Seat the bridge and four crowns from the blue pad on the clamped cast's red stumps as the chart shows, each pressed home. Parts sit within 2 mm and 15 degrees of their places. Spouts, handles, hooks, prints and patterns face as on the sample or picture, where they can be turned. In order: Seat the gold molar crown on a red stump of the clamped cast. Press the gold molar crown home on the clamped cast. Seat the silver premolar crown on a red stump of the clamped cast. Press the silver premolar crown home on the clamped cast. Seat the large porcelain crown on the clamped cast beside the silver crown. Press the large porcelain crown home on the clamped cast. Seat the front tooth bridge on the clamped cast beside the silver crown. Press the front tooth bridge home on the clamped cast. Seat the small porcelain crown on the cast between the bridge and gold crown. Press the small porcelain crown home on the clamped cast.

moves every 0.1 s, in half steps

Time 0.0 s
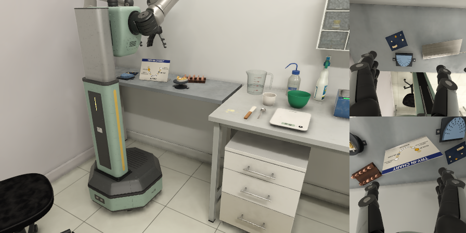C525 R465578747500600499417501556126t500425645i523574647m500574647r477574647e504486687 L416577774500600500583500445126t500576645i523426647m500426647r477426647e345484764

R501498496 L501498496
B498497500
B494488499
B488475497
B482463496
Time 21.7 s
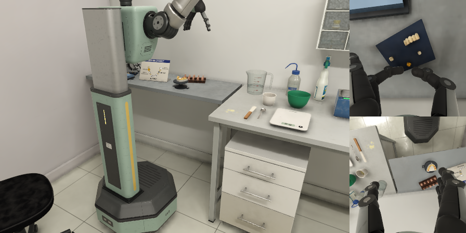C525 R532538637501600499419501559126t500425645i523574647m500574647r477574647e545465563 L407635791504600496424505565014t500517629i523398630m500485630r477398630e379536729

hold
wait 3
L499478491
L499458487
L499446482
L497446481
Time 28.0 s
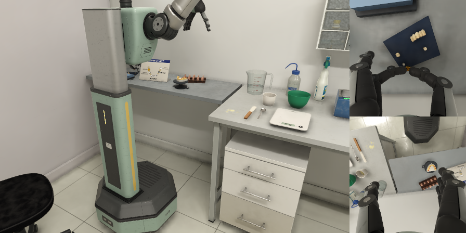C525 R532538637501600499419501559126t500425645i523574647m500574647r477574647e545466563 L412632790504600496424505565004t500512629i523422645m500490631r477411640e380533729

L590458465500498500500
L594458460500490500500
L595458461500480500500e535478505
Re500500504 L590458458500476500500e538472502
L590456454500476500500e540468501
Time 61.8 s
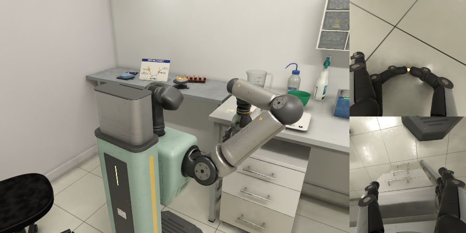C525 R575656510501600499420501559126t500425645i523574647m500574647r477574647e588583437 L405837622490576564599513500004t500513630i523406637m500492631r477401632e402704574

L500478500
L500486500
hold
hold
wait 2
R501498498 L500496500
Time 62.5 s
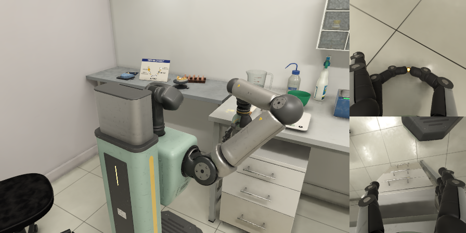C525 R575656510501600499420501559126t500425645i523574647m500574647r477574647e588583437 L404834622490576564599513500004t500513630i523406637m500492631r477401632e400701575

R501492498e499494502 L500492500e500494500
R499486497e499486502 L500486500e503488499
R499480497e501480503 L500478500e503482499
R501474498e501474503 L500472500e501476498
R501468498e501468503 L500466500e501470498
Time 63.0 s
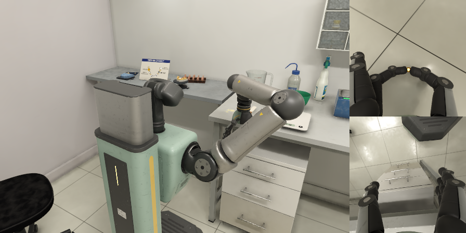C525 R575651510501600499420501559126t500425645i523574647m500574647r477574647e588579437 L404829622490576564599513500004t500513630i523406637m500492631r477401632e400697576

R499462497e501462503 L500462500e503464499
R499456497e499458502 L500456500e500458500
R501452498e497456501 L500450500e497452503
R501444498e495452502 L500442500e493446506
R501450498e497454503 L501448498e496450505
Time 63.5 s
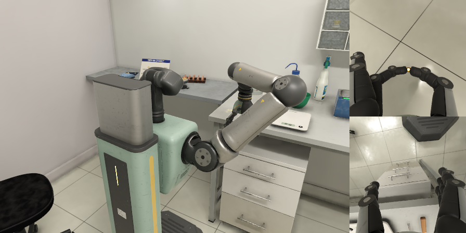C525 R575638510501600499420501559126t500425645i523574647m500574647r477574647e587567437 L405816622490576564599513500004t500513630i523406637m500492631r477401632e399684576

R501456498e499458502 L500456500e500458500
R501460498e501460503 L500458500e501460498
R499460497e501460503 L500458500e501460498
R499458497e501458503 L498456499e500458500
R499456497e499458502 L500454500e500458500
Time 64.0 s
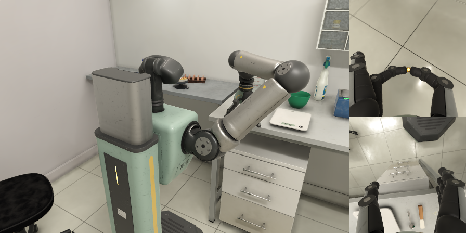C525 R575626510501600499420501559126t500425645i523574647m500574647r477574647e587556437 L404805622490576564599513500004t500513630i523406637m500492631r477401632e399673576

R501460498e501460503 L500458500e502460501
R501458498e499458502 L500456500e502460501
R501458498e499458502 L500458500e503460499
R499460497e501458503 L500458500e501462498
R499458497e501460503 L501456498e500460500
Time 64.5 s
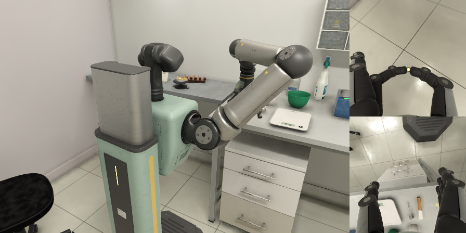C525 R575615510501600499420501559126t500425645i523574647m500574647r477574647e587544437 L405794622490576564599513500004t500513630i523406637m500492631r477401632e399662576

R501458498e499460502 L500456500e500458500
R501458498e499460502 L500458500e500460500
R501460498e499460502 L500458500e501462498
R499460497e501460503 L500458500e503462499
R499456497e499458502 L500456500e502458501
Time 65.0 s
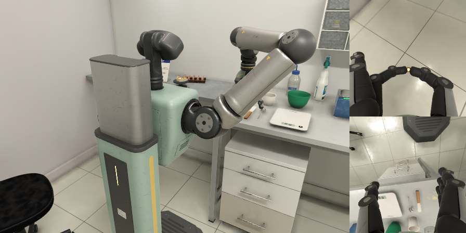C525 R575604510501600499420501559126t500425645i523574647m500574647r477574647e587533437 L405782622490576564599513500004t500513630i523406637m500492631r477401632e399651576

R501456498e499458502 L501456498e500458500
R501458496e502460501 L498458499e500460500
R500462496e502460501 L500460500e503462499
R499458497e499458502 L500456500e500458500
R501458498e499458502 L501456498e500458500
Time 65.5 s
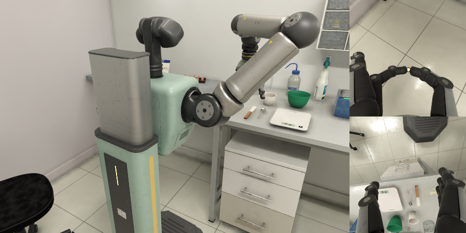C525 R575593510501600499420501559126t500425645i523574647m500574647r477574647e587522437 L404771622490576564599513500004t500513630i523406637m500492631r477401632e399639576

R501458498e501458503 L500458500e503460499
R501460498e501458503 L500458500e503460499
R499456497e501458503 L498454499e500456500
R499456497e499458502 L499454497e500458500
R499458497e499458502 L501456498e500460500
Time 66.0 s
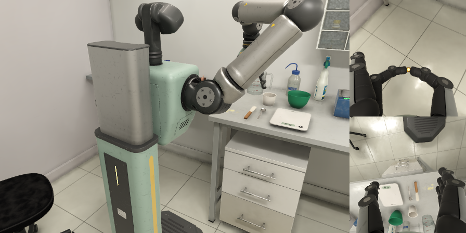C525 R575582510501600499420501559126t500425645i523574647m500574647r477574647e587511437 L404760622490576564599513500004t500513630i523406637m500492631r477401632e399628576

R501458498e499458502 L500456500e500458500
R501460496e501460503 L500458500e503462499
R501458496e501460503 L500458500e503460499
R499456497e501458503 L501456498e500458500
R499456497e499458502 L501456498e500458500
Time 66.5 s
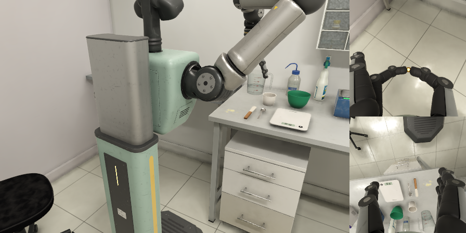C525 R575570510501600499420501559126t500425645i523574647m500574647r477574647e587500437 L405749622490576564599513500004t500513630i523406637m500492631r477401632e399617576

R499456497e499456502 L500456500e500458500
R501458498e499458502 L500456500e502460501
R501460498e501460503 L499456497e500460500
R501462496e502460501 L498458499e503462499
R500466496e504462501 L500466500e507468494
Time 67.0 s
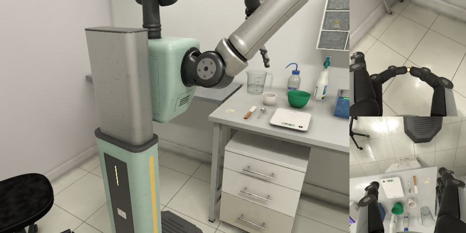C525 R575560510501600499420501559126t500425645i523574647m500574647r477574647e587488437 L404738622490576564599513500004t500513630i523406637m500492631r477401632e399606576

R499472497e506466502 L501472498e509474495
R499480497e503478503 L501480496e505482498
R501486498e499488502 L501486498e500488500
Re499494502 Le500494500
hold
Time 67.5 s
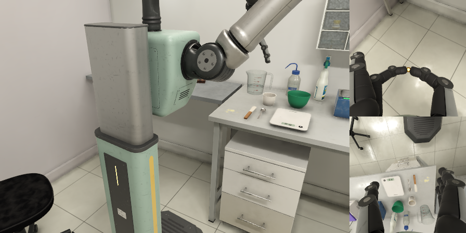C525 R575556510501600499420501559126t500425645i523574647m500574647r477574647e588483437 L404734622490576564599513500004t500513630i523406637m500492631r477401632e400601575

hold
hold
R500494496 L500492500
R500484496e499486502 L500482500e499486502
R499468497e499470502 L500468500e500472500
R499454497e499458504 L501454498e499458502
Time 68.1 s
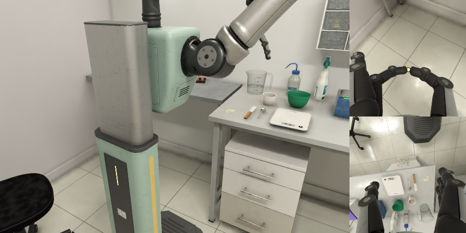C525 R575551510501600499420501559126t500425645i523574647m500574647r477574647e588480437 L405730622490576564599513500004t500513630i523406637m500492631r477401632e400598576

R499446497e497454503 L499446497e493448506
R501452498e497456503 L500450500e497454503
R501458496e499458502 L500456500e500458500
R501458496e501458503 L501456498e500458500
R501458496e501458503 L499456497e500458500
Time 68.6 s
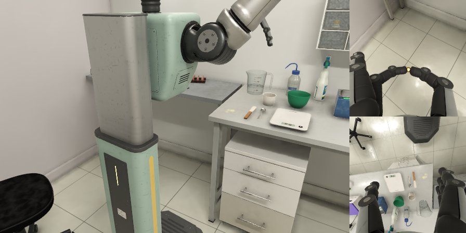C525 R575539510501600499420501559126t500425645i523574647m500574647r477574647e587468437 L405717622490576564599513500004t500513630i523406637m500492631r477401632e399585576

R500462496e501460503 L500460500e503464499
R499472497e506464502 L500470500e509472493
R499486497 L501484498e509486495
hold
L501498498
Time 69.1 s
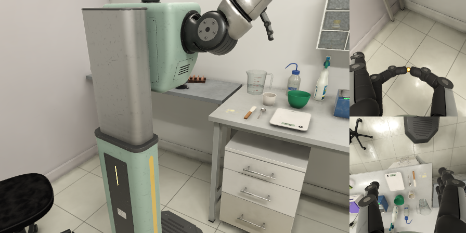C525 R575535510501600499420501559126t500425645i523574647m500574647r477574647e588461437 L405713622490576564599513500004t500513630i523406637m500492631r477401632e400580575

hold
hold
L504480501495492496500
L508462507490484492500
L514446514488476487500
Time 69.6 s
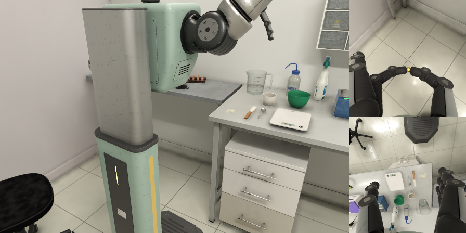C525 R575534510501600499420501559126t500425645i523574647m500574647r477574647e588461437 L405708623488579560599509508004t500513630i523406637m500492631r477401632e397575578

L517436516485472483500
L517430516483470483500
L517426516483470483500
L517428516483470483500
L517430517481470484500
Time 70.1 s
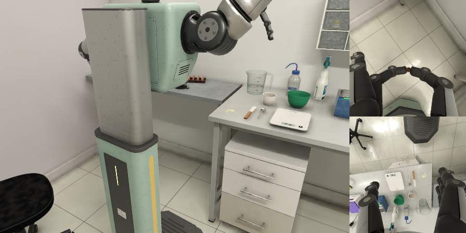C525 R575534510501600499420501559126t500425645i523574647m500574647r477574647e588461437 L410690627488589543594496534004t500513630i523406637m500492631r477401632e386557582

L517430517481470484500
L516430515483470484500
L516432515483470483500
L517430517483470483500
L515432517483470483500
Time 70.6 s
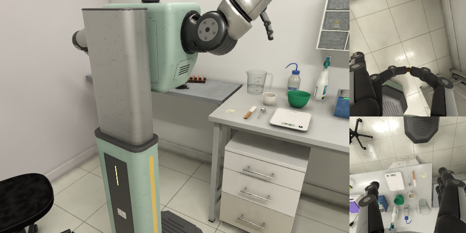C525 R575534510501600499420501559126t500425645i523574647m500574647r477574647e588461437 L414671632493596525579490560004t500513630i523406637m500492631r477401632e381545582

L516432515481470484500
L516432515481472484500
L517432517483472483500
L515432517483470483500
L516432515483470484500
